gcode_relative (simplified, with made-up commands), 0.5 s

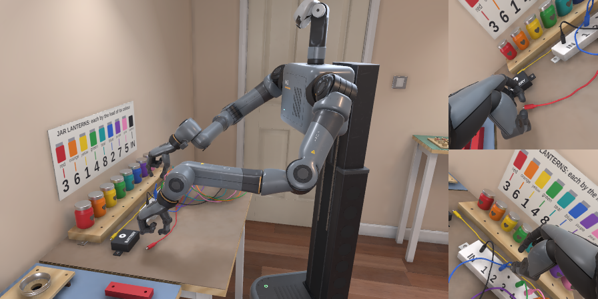R 652 -50 134, 14 -1 -99, 97 -19 14, 13, tips 24 25 124, 25 66 125, 6 44 75, -13 40 66. L 653 253 50, -7 2 -100, -94 34 7, 6, tips 17 -30 108, 25 -62 109, 6 -44 75, -13 -40 67. Base. Camera 597 1139 617, -17 -93 -31, -98 17 1

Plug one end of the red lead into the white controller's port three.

T1 G91 G1 X0.0 Y0.0 Z0.0 A0.0 B0.0 C0.0 S13.3
T2 G91 G1 X19.4 Y22.8 Z7.6 A-1.0 B-2.9 C-1.0 S6.3
